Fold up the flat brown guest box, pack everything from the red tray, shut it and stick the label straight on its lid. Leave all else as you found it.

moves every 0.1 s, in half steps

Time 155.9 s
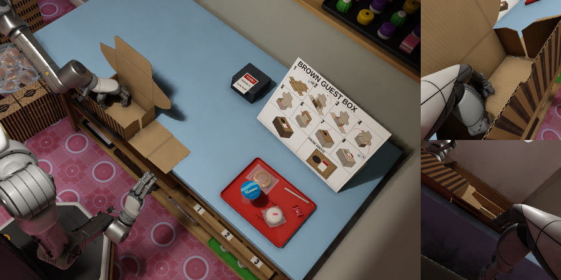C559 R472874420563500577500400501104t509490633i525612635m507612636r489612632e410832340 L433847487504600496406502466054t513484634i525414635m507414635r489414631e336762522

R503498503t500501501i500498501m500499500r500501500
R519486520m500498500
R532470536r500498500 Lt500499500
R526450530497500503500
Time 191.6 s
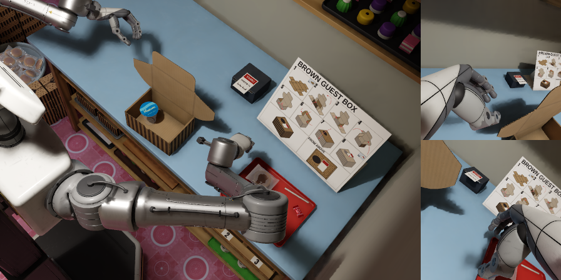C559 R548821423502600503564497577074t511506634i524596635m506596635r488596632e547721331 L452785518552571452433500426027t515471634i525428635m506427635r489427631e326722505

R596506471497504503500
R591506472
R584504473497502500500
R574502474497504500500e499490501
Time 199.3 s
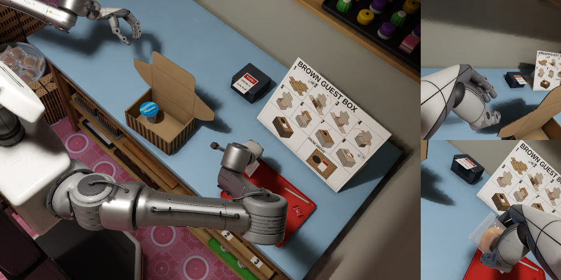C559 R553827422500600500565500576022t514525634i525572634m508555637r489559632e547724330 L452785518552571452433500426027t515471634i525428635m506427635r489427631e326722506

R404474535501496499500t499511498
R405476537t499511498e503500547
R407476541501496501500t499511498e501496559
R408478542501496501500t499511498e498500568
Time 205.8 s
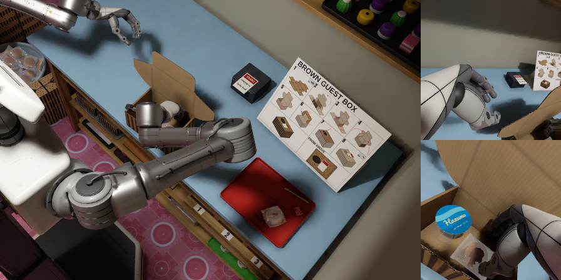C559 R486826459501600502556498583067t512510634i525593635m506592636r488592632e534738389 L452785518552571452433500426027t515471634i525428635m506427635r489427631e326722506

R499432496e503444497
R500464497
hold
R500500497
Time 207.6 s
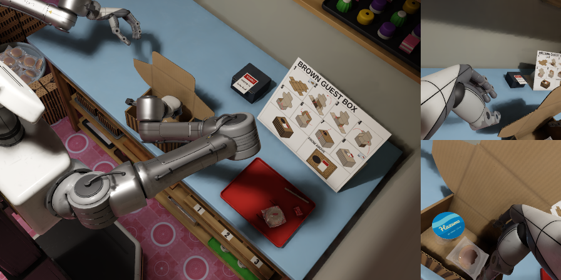C559 R488819456500600499555500584067t509494634i517609635m506547580r489544572e537729385 L452786518552571452433500426027t515471634i525428635m506427635r489427631e326722505

R580486433486484511500t502510500i500491500e541446401
R583488433484482512500t502509499i500490500e531446402
R584492438484482512500t502509496i500490499e523450407
R585494445485482514500t502510493i499490495e512450420
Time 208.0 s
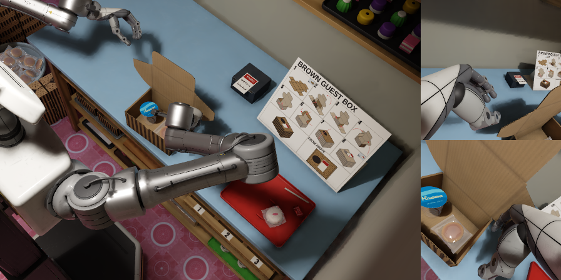C559 R505818442493599488543514589048t512508633i517596635m506547580r489544571e544718364 L452785518552571452433500426027t515471634i525428635m506427635r489427631e326722505

R588496448487480512500t503510491i500490492e505450432
R591498448488480511500i500490490e497450450
R592500449488480508500t501503496i500496495e497460459
R592502452491480505500t501502497i500496496e500480459
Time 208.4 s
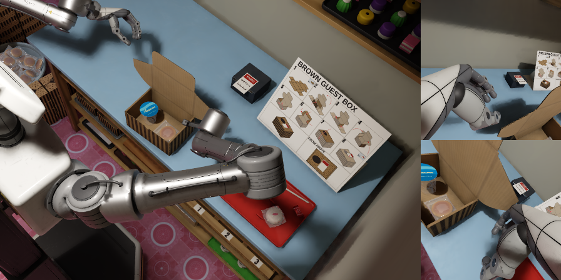C559 R524817431487597477527525593031t514518624i516583625m506547580r489544571e544708350 L452785518552571452433500426027t515471634i525428635m506427635r489427631e326722505

R591506453496478504500e503498459
R591506453497476503500e504506463
R591508453499476499500t499501502i500498499e504512466
R588512453503476497500t500506501i501494499m500500497r500500497e504514472
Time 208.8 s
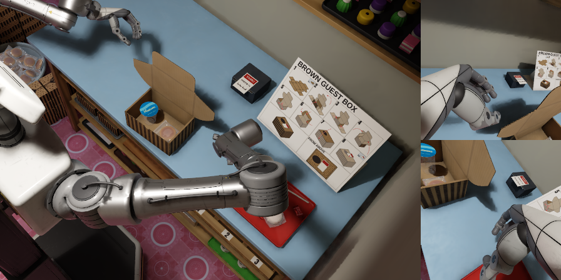C559 R544819421489596474511528596029t514519622i517581623m506547580r489544571e545709340 L452785518552571452433500426027t515471634i525428635m506427635r489427631e326722505

R589514455507476496500t500501500i500501501m501500500r500499500e504516477
R589514455509476495500m500500501r500500501
R588516453510476496500
R588520450511476498500i500501500
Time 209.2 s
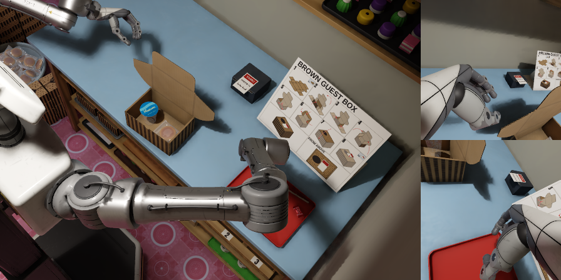C559 R563823412496598479495521598028t515520622i517582624m507547580r489544572e546714333 L452785518552571452433500426027t515471634i525428635m506427635r489427631e326722505

R588522450514476498500
R588520450514478498500
R587520449516478499500
R585520450516476499500e504570499
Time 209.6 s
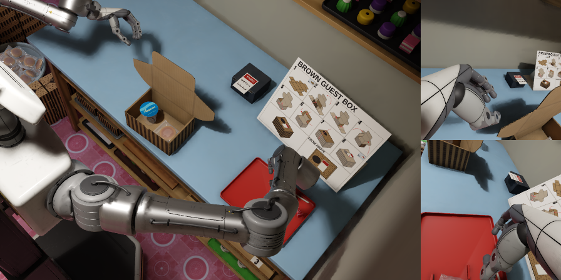C559 R583827402499599489478511597028t515520622i517582624m506547580r489544572e547728325 L452785518552571453433500426027t515471634i525428635m506427635r489427631e326722505

R579518453513476499500e502564517
R572516460513478499500e502562531
R561512465510482499500e503558541
R549508470507486499500e501550545
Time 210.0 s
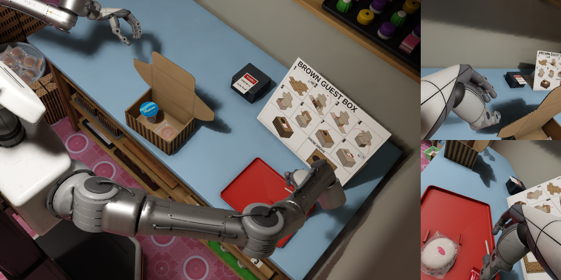C559 R598831394500600499463501593028t515520622i517582624m506547580r489544572e547740329 L453785518552571453433500426027t515471634i525428635m506427635r489427631e326722505

R526502481503492500500
hold
R497498500
hold
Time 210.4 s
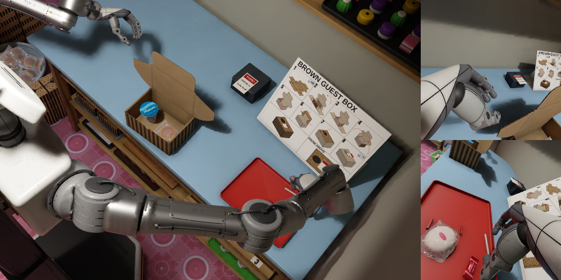C559 R602832391499600500460500592028t515520622i517582624m506547580r489544572e547744332 L452785518552571453433500426027t515471634i525428635m506427635r489427631e326722505

R499502499
R497522497501500499500
R496544496503500500500
R496550496
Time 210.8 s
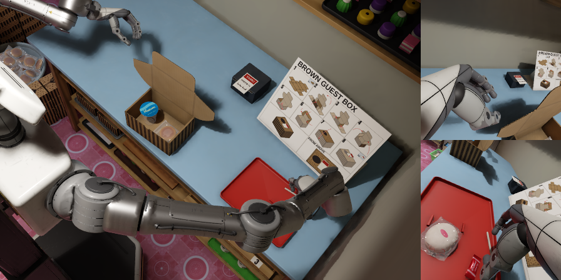C559 R602837391499600501460499592028t515520622i517582624m506547580r489544572e547748334 L452785518552571453433500426027t515471634i525428635m506427635r489427631e326722505

R497544497
R494534497
R496524498
R496518498
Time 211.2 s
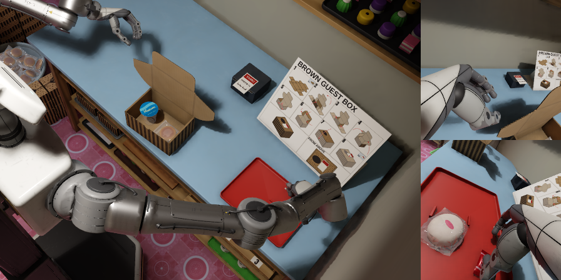C559 R602845391499600501460498592028t515520622i517582624m506547580r489544572e546755338 L453785518552571453433500426027t515471634i525428635m506427635r489427631e326722505

R496516498
R499510499
R497504500
R488504508
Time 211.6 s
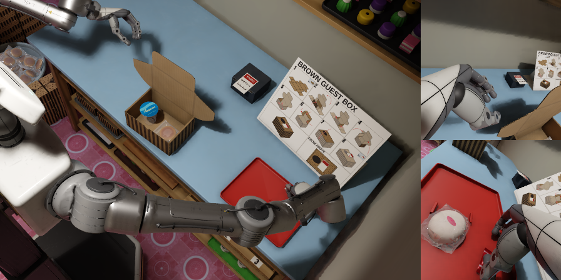C559 R602847391500600501460499592028t515520622i517582624m506547580r489544572e545757340 L452785518552571453433500426027t515471634i525428635m506427635r489427631e326722505

R480504516501500501500t500499501
R475504520
R475502520
R475500520
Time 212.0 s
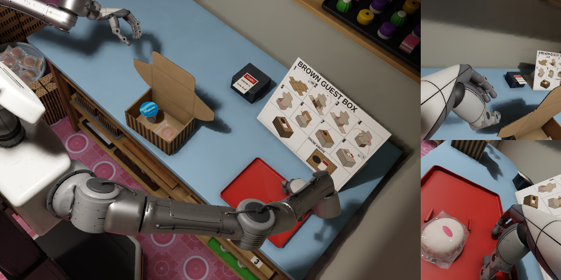C559 R598848395499600501460499592029t515519622i517582624m506547580r489544572e545755337 L452785518552571452433500426027t515471634i525428635m506427635r489427631e326722505

R477496519
R486486511
R494476500
R503466489
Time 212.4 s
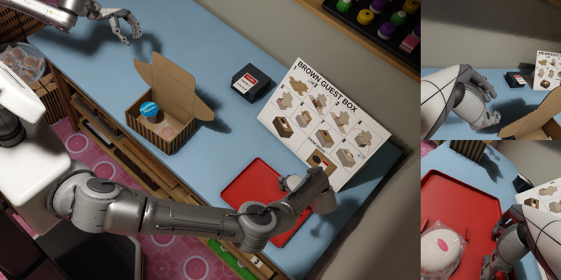C559 R595846397499600501460498592029t515519622i517582624m506547580r489544572e546753334 L452785518552571452433500426027t515471634i525428635m506427635r489427631e326722505

R509460480499500499500
R515452469
R518452464499500499500
R512468475
